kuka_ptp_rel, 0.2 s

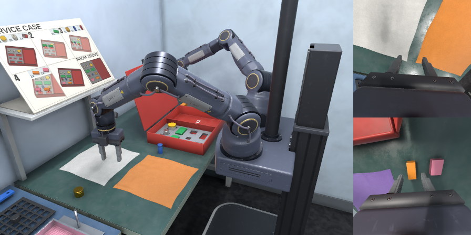R joints 33 51 21 69 -40 62 -87, 557 -406 69, 0 1 -100, 100 -6 0, 49. L joints 37 43 31 85 -46 61 -66, 512 364 97, -1 0 -100, -97 -23 1, 55. Torso joints 485. Base. Camera -101 1014 657, 41 -81 -42, -90 -44 -3

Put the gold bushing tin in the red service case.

L: PTP_REL {A1 2.39, A2 2.14, A3 -0.52, A4 -7.24, A5 1.28, A6 2.08, A7 -5.45}
